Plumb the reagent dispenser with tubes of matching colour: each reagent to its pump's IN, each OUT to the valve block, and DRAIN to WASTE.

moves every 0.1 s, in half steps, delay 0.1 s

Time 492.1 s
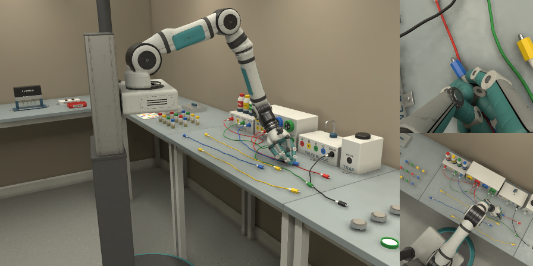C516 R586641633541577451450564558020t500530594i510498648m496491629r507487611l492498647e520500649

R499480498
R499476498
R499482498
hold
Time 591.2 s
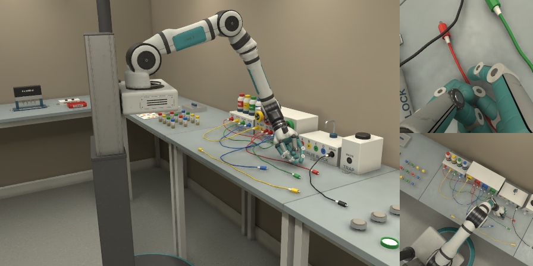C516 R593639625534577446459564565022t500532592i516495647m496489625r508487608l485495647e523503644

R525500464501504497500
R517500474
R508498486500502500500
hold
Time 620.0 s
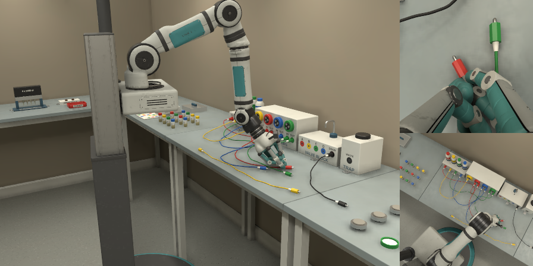C516 R578642624558577474430564532019t500529592i510498648m496492630r507487612l491498647e521494636

R536498525500488500500
R535498523500488500500
R535500523500486500500
R533500524500486500500
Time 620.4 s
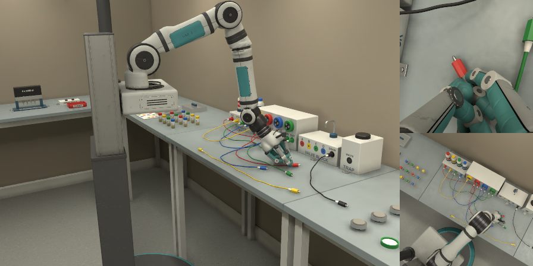C516 R585642630560577479427564525019t500529592i510498648m496492630r507487612l491498647e522495637

R529498522500488500500
R525498518502492499500
R515498510502496499500
hold
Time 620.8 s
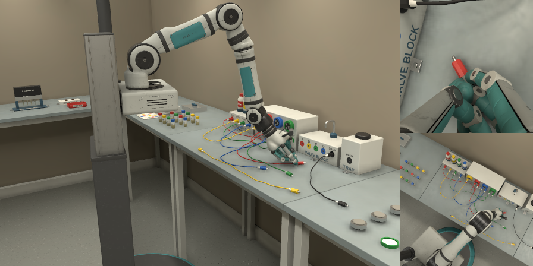C516 R591642634562577483426564520019t500529593i510498648m496492630r507487612l491498647e522496638

hold
hold
Rt500498505i503499500l497499500
Rt500498505
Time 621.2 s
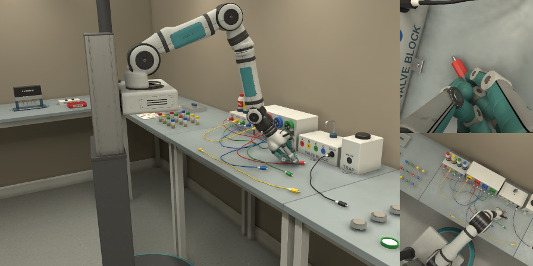C516 R591642634562577483426564520019t500529592i510498648m496492630r507487612l491498647e522496638

hold
Ri503499500l497499500
Rt500499506i503499500l497499500
Ri503499500l497499500
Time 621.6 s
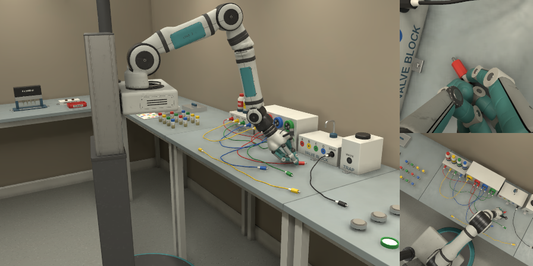C516 R591642634562577483426564521019t500529592i513497648m496492630r507487612l488497647e522496638

Rt500499507i503498500l497499500
Rt500499507l497499500
Rl498499500
Ri500500499
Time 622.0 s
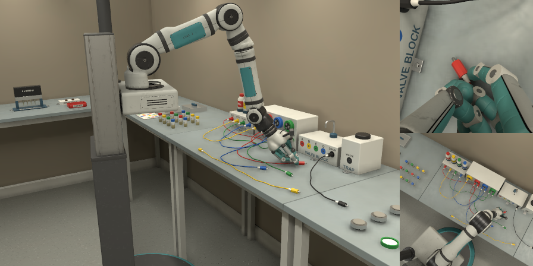C516 R591642634562577483426564521019t500530594i516495648m496492630r507488612l485496647e522496638

Rt500497504
hold
R499498498500498500500
R498500497500496500500
R498500497500496500500
R498500497500494500500t500499506
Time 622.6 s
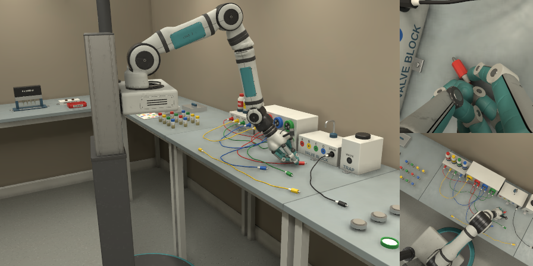C516 R591642634562577484426564519019t500529593i515495647m496492631r507487612l484495647e522496637

R498500497t500499506
Rt500499507
R499500498
hold
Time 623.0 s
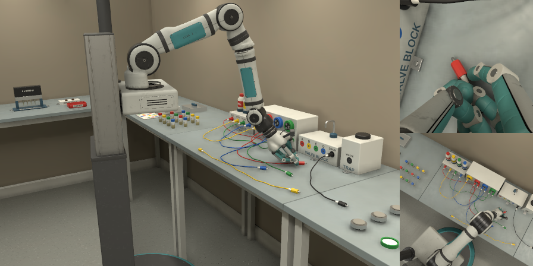C516 R591642634562577486425564517019t500530594i515495647m496492630r507487612l484495647e522497636

Rt500497504
Ri497501500l503501500
hold
hold
Ri497501500l503501500
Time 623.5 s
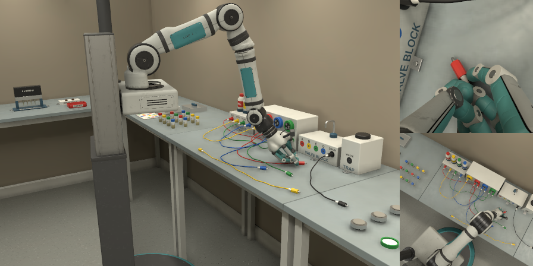C516 R591642634562577486425564517019t500529593i513496647m496492631r507487612l487496647e522497636

Rt500499506i497501500l503501500
Rt500499507
Ri497501500l503501500
Ri497501500
Rl503501500
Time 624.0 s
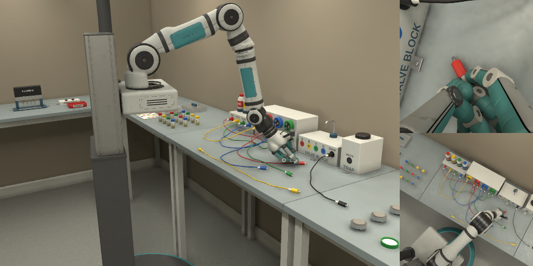C516 R591642634562577486425564517019t500530594i510497647m496492630r507487612l489496648e522497636

Rt500498505i497501500l503502500
R499500498500498500500t500497504i496502499l504503498
Ri495502498l506504497
R499500498500500500500t500498505l505504497
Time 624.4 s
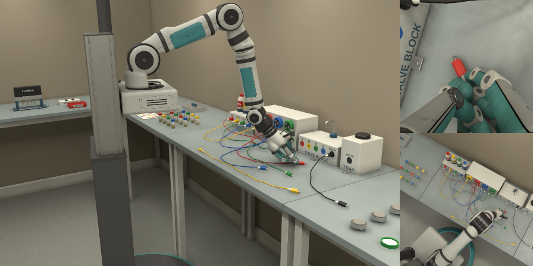C516 R591642634563577486425564517019t500529592i509497648m496492631r507488612l490497648e522496636

Ri497501498
Rt500499506i498501499
Rt500499506i500500499
Rt500499507i500499499
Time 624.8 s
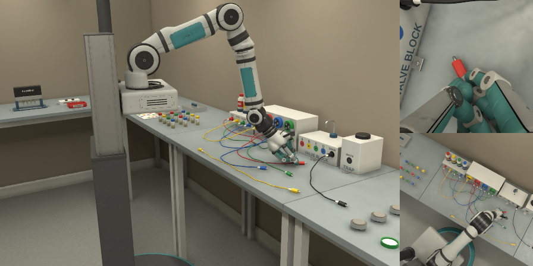C516 R591642634563577486425564517019t500530594i509498648m496492630r507487612l491497648e522496636

R499498498
R499496498i498499499
R498494497t500497505i495500498
R498492497t500497504i493500497
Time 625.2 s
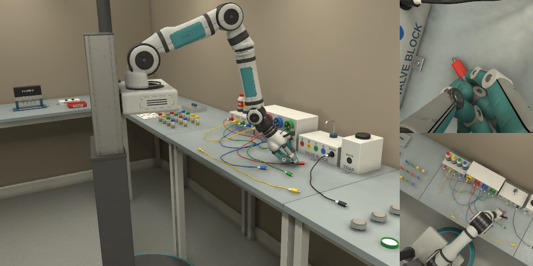C516 R591641634562577486425564517019t500530593i509497647m496492631r507488613l491500647e522496636

R499488498l504502497
R500484500i493501497
R500484500i493502496
Rt500498506l505501497
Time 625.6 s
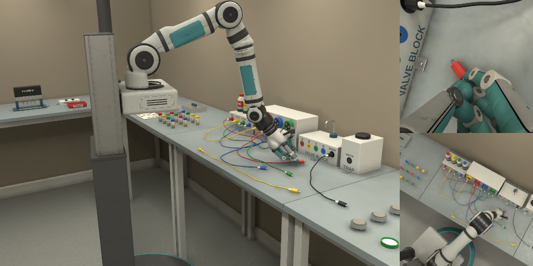C516 R591639634563577486425564517019t500529593i508497647m496492631r507487612l490501647e521494636

Ri495502497l505502497
R499498498
hold
hold
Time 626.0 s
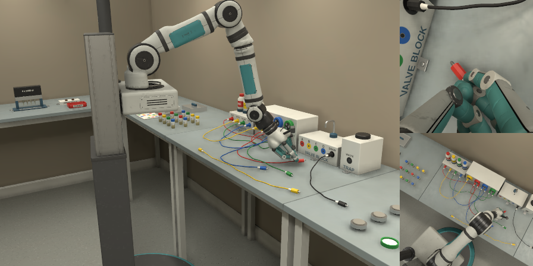C516 R591639634563577486425564517019t500529592i507498646m496492631r507488612l490503647e521494636

hold
R497504499
R497510499
R499512498
R499510498
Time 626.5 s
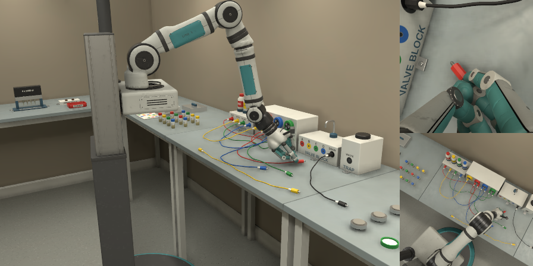C516 R591641634562577486425564517019t500529593i507498646m496492630r507487612l490503647e522495636

hold
hold
R499502498t500499507i501500501l504500498
hold
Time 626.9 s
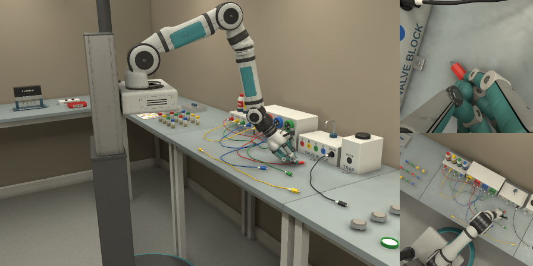C516 R591641634563577486425564517019t500529594i507497646m496492630r507487612l490503647e522496636

Ri502500500
Rt500498504i501501499
Rt500497504
Ri503500500r503498494l497499500
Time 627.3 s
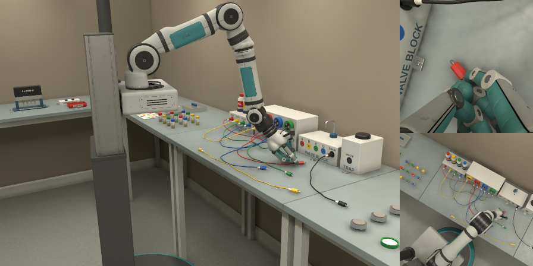C516 R591641634563577486425564517019t500530593i509497647m496492631r507488612l492502646e522496636

Ri503499501
Ri503498500
Rt500498506i503498500l497500500
Rt500499506i503499500l497500500
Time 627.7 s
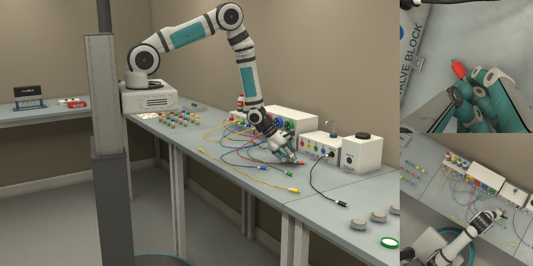C516 R591642634563577486425564517019t500529593i512496647m496492630r507487612l490501646e522496636

Rt500499507
Rl497499500
Rl497498500
Rt500498505i501499500l497496501
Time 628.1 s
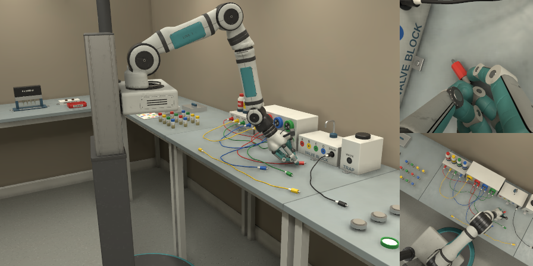C516 R591642634563577486425564517019t500530594i514496647m496492631r506488612l487501645e522496636

Rt500497504l498495501
hold
hold
R498498497500496500500m496497495r503499495
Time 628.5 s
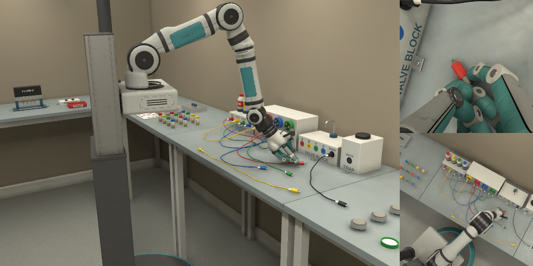C516 R591642634563577486425564517019t500529592i515495647m496492631r507487612l485496646e522496636

R496500498500490500500m496497496
R496500498500486500500t500499506l500499500
R498500497500484500500t500499506
R500500496502486499500t500499507
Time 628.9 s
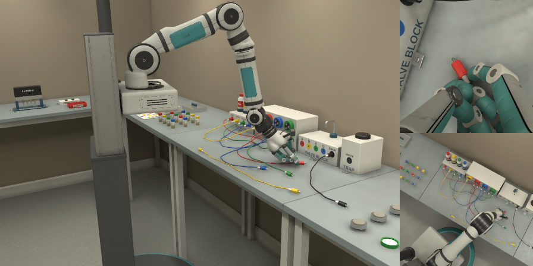C516 R591642634563577490424564511019t500529594i515495647m496492631r507487612l485495646e523496634

R498500497502490499500
Rt500498504
Rt500497503r503499495
hold
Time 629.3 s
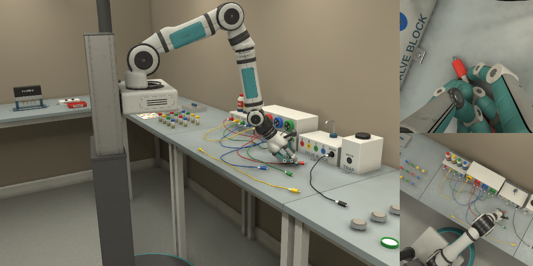C516 R591642634564577495424564507019t500530593i515495647m496492631r506488612l485495646e523496632

Rt500498504
Rt500498506i498501500l502501500
hold
Rt500499507
Ri498501500l502501500
Rt500499507i498501500l503501500
Ri498501500
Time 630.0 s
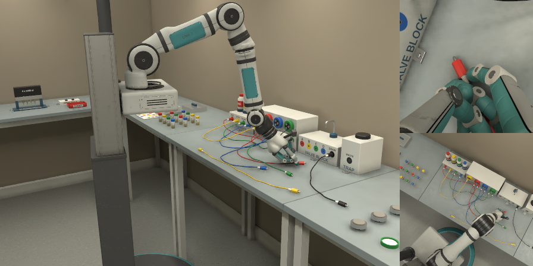C516 R591642634564577495424564507019t500530594i513496647m496492631r506488612l487496647e523496632

Rt500497504i497501500
Rt500497503l503501500
hold
Rt500498505i498501500
Ri498501500l503500500
Ri497501500
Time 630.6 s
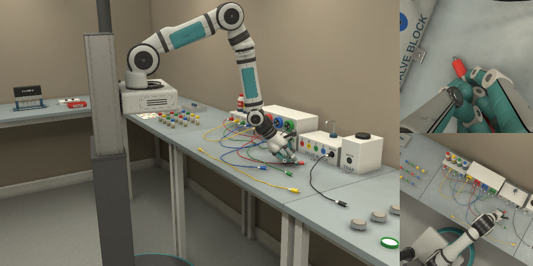C516 R591642634564577495424564507019t500529593i510497648m496492631r507488612l490497648e523496632

Rt500499506i496501498
Rt500499506i495502497l505500498
Rt500499506l506501497
Rt500498506
Rt500497504i495502497l504500498
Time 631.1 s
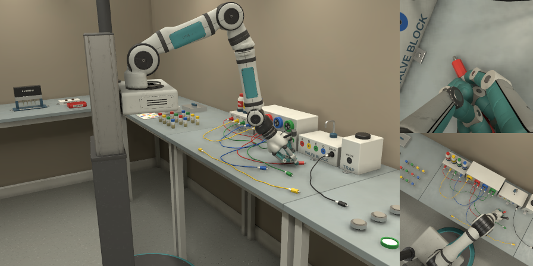C516 R591642634564577495424564507019t500530594i509497647m496492631r506488613l490497648e523496632

Rt500497503
hold
Rt500498505
Ri495501497
Rt500499506l503500498
hold
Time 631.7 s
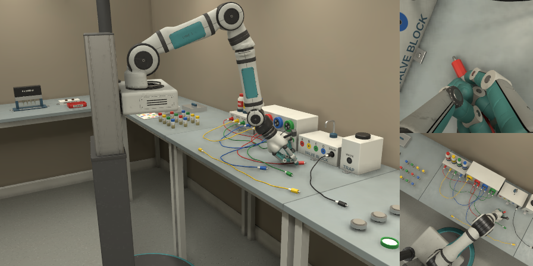C516 R591642634564577495424564507019t500529593i509497647m496492631r507488612l490497648e523496632

hold
R499498498
R499496498
R499494498
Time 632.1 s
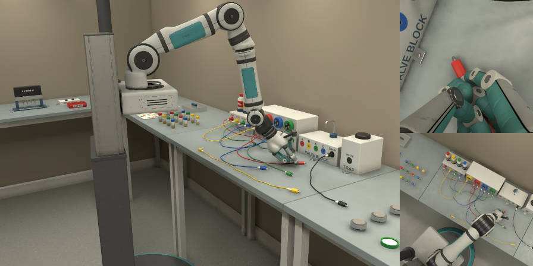C516 R590642634564577495424564507019t500530593i508497647m496492631r506488612l489497648e523496632

R499492498t500498504i499500499
R499490498
R499488498t500498505i498500500
R499486498
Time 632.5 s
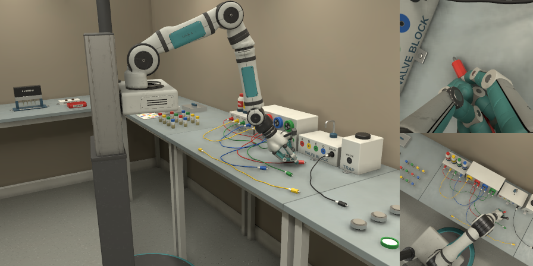C516 R591640633564577495424564507019t500529593i509497647m496492631r506488612l490497647e522494632

R499486498t500498506
Ri497500498
R500496500
hold
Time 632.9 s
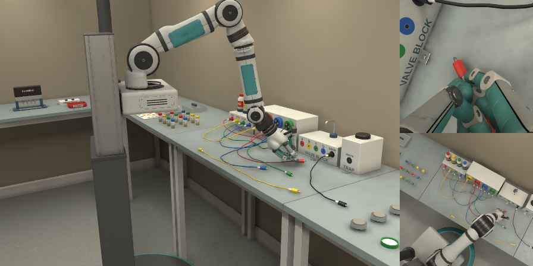C516 R591639633564577495424564507019t500529594i508497647m496492631r507488612l490497647e522493632

hold
R497506495500504500500
R494512490500510500500
R493514484500518500500
